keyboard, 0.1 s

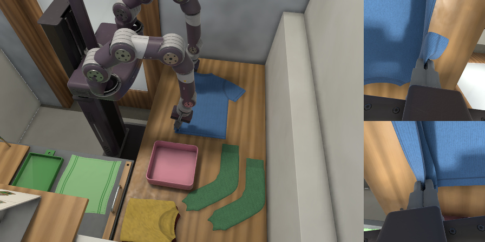R -34 1110 725, -25 97 2, 95 25 -16, 5. L 12 1061 1015, -20 98 6, -96 -21 16, 4. Base. Camera 1957, -1 83 56, 100 1 0

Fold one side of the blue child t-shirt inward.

R> d5 s1 j2 z2 L> d13 f2 s2 j1 x2
